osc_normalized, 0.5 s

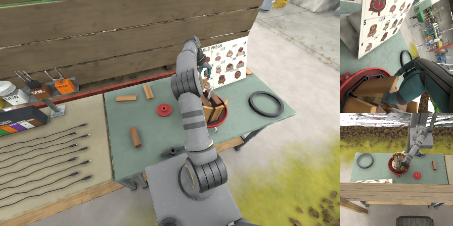R 510 -257 217, -29 10 -95, 3 -99 -11, 28, tips 13 11 104, 13 67 105, 5 37 53. Base. Camera 8 134 748, 54 -20 -82, -34 -94 0

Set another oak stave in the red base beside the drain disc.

[0.000, -0.004, -0.016, -0.049, -0.258, -0.016, 0.67, 0.000, 0.000, 0.000, 0.000, 0.000, 0.000, 0.000, 0.000, 0.000, 0.000, 0.000, 0.000]
